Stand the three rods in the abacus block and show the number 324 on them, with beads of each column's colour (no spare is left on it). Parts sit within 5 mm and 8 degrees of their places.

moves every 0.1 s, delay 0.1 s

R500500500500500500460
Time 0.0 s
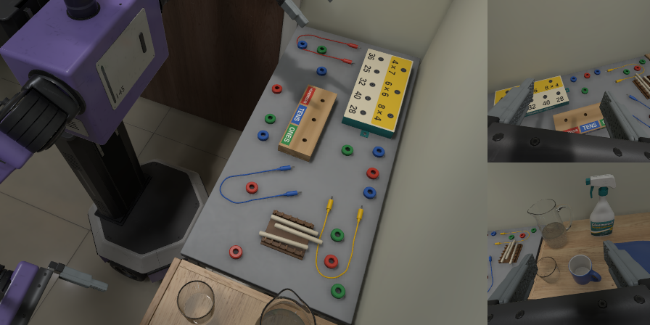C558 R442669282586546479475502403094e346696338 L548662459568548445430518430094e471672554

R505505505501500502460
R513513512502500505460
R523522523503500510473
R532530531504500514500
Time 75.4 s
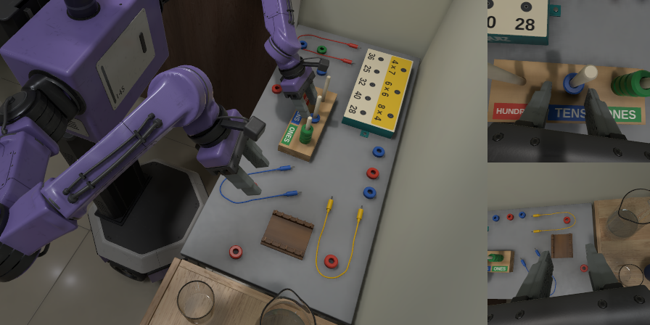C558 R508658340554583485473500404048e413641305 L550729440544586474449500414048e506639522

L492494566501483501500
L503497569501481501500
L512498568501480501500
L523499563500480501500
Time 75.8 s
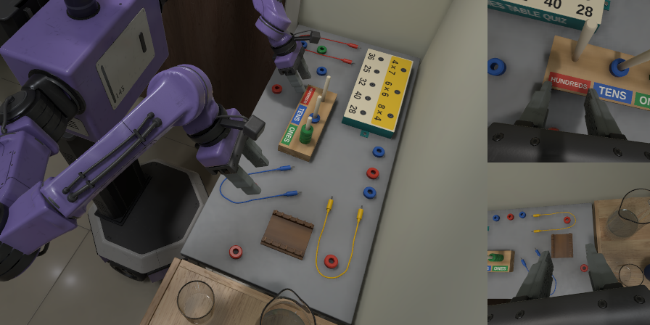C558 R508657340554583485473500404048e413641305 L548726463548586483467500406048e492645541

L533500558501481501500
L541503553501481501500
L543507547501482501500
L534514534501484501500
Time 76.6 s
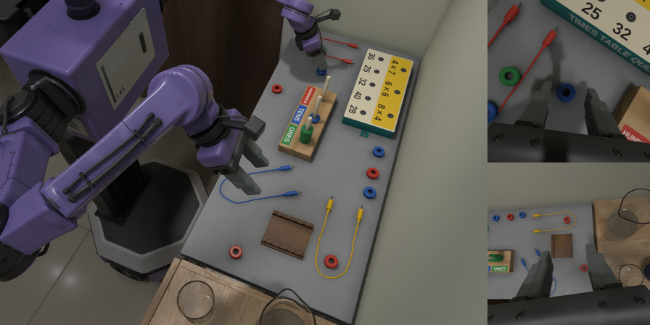C558 R508658340554583485473500404048e413641305 L566732489549587501502500400048e487652547

hold
hold
L503511501
L505521501
L506526501
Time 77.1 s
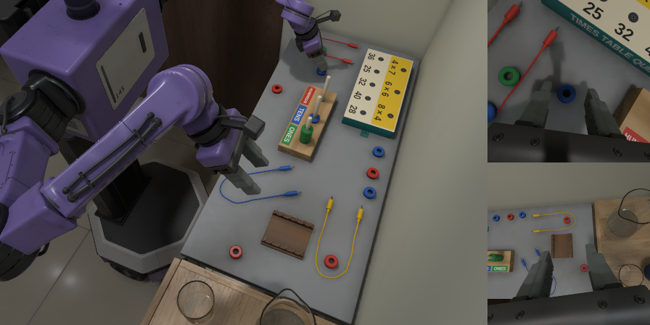C558 R508657340554583485473500404048e413641305 L566734490549587501502500400048e488651546

L505523500
L504515500
hold
hold
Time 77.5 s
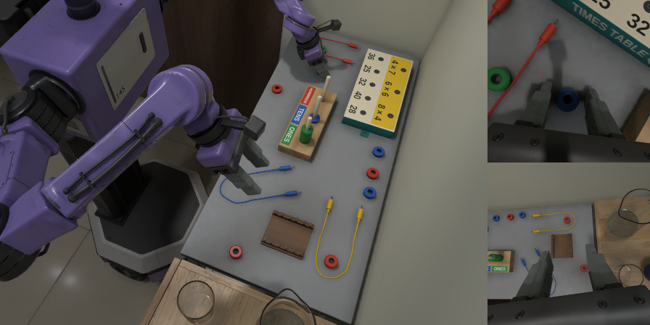C558 R508658340554583485473500404048e413641305 L568741490549587501502500400048e492650542

hold
L500500500500500500460
L500501500500500500460
L500501500500500500460
hold
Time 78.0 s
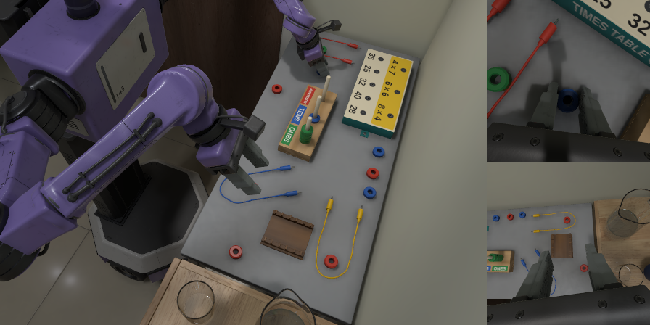C558 R508657340554583485473500404048e413641305 L568741490549587501502500400032e493650542

L499499500
L499488498500502500500
L499475495500504500500
L497461485500506500500
L494453475500507500500
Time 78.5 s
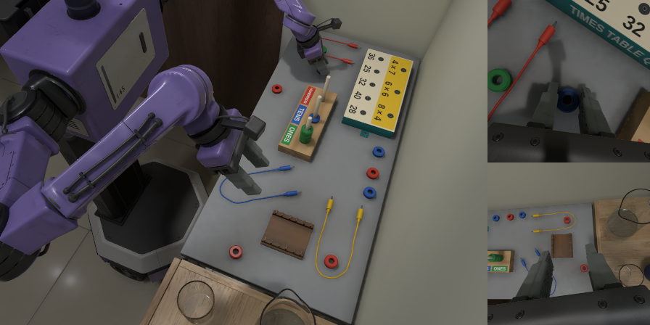C558 R508658340554583485473500404048e413641305 L568738489549587500500500400032e491650543

L492449466500508500500
L492449462500509500500
L491451459500509500500
L490454456500509500500
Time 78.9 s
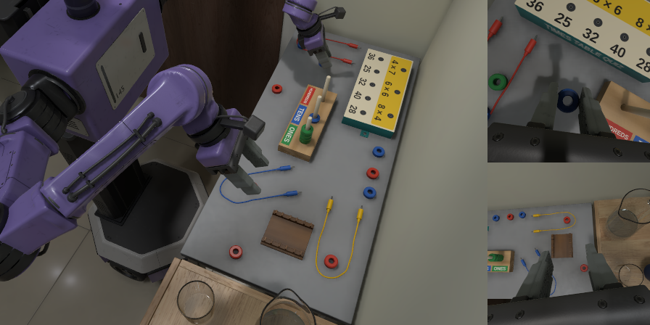C558 R508658340554583485473500404048e413641305 L566721479549587496491500400032e489646543

L489459452500509500500
L488464448500509500500
L487474444500509501500
L486485440500509501500
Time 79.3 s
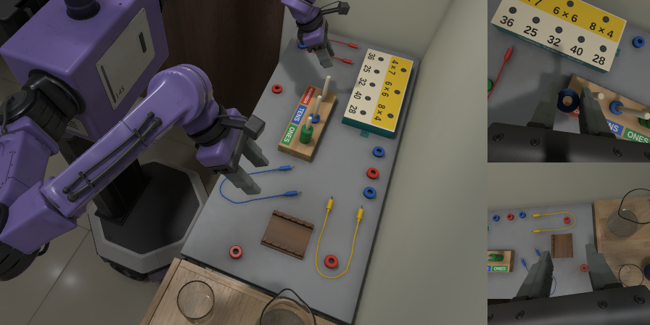C558 R508657341554583485473500404048e413641305 L562707463549587491481500402032e493636537

L486497440499509501500
L487506443499509500500
L489509455499507500500
L492508468499505500500
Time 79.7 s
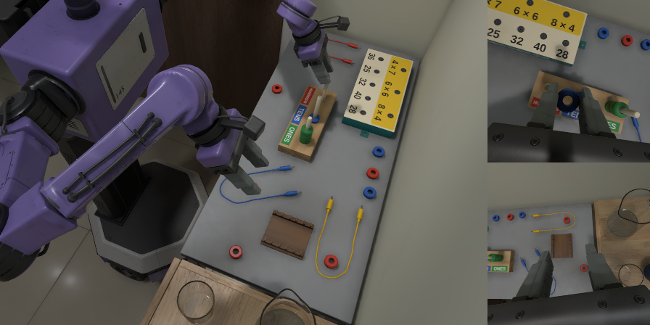C558 R508658340554583485473500404048e413641305 L558704443547587486471501404032e500628523

L496505482
L499503491
hold
L500501499
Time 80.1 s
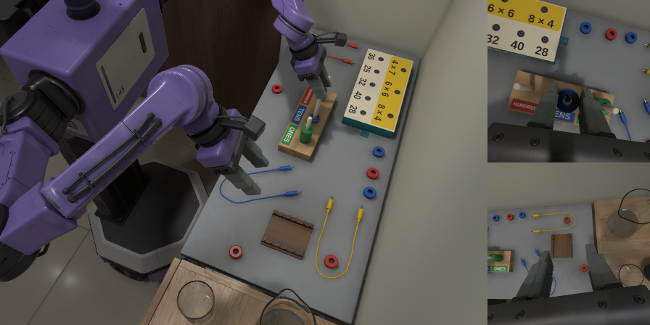C558 R508658340554583485473500404048e413641305 L556706434546587484466500406032e503628517

hold
hold
L500502500
L500504500
L500508500
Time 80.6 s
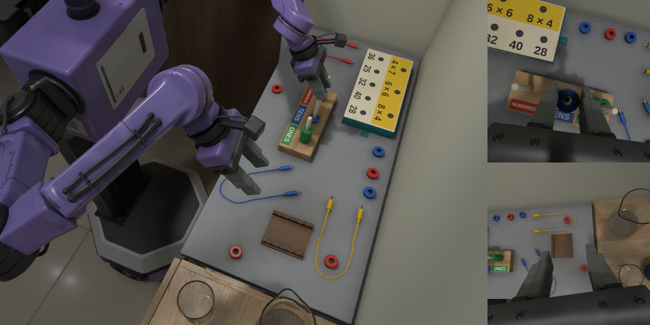C558 R508658340554583485473500404048e413641305 L556706434546587483466500406032e503628517

L500513500
L500525500
L500537501
L500547501
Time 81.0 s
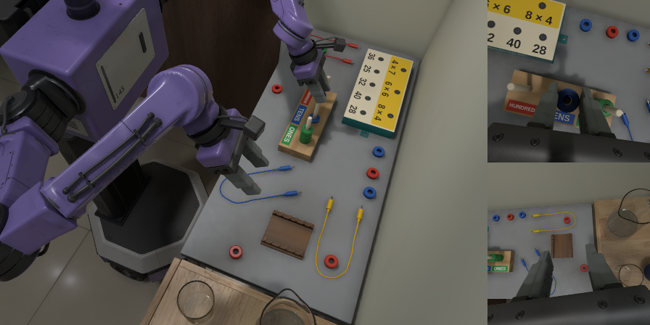C558 R508657340554583485473500404048e413641305 L556710434546587483466500406032e505629516

L500550501
L499540500
L499526500
L499512500
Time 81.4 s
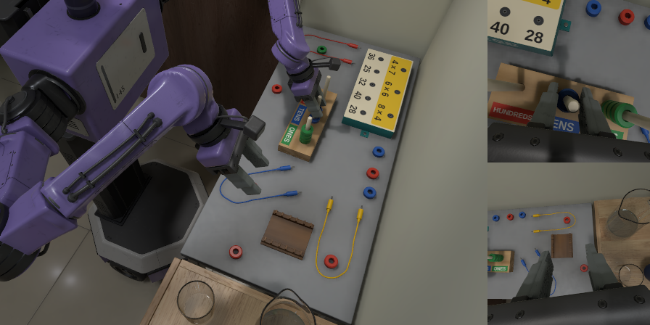C558 R508658340554583485473500404048e413641305 L556727434546587484466500406032e509635512

hold
hold
L500500500
hold
L500500500500500500516
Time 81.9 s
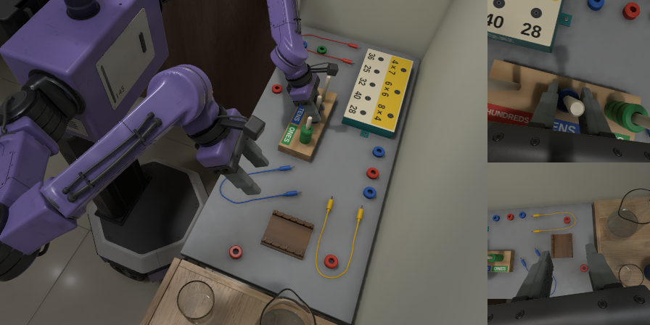C558 R508657340554583485473500404048e413641305 L556730434546587483466500406032e510637511

hold
hold
hold
L499499501
L491494503
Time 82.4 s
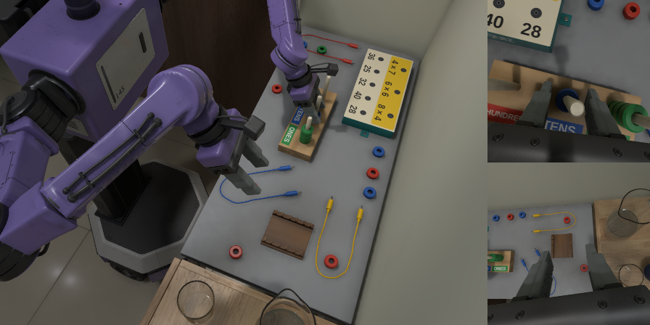C558 R508658340554583485473500404048e413641305 L556730434546587483466500406048e510637511

L482489508500501500500
L471487518500503500500
L466488528500505499500
L466496539500509499500
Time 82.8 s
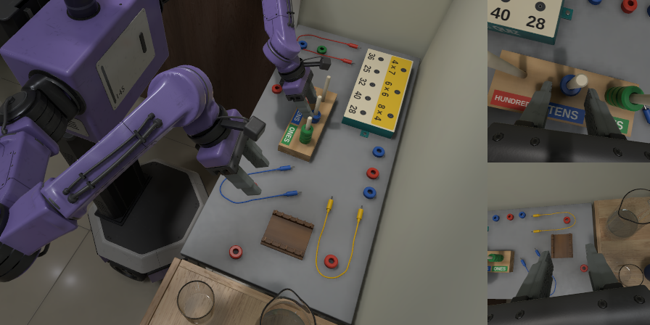C558 R508658340554583485473500404048e413641305 L549726438546587482464500407048e508635516

L469504545500512499500e465513558
L473511547500514500500
L475512546500514500500
L478511539500512500500e451538552
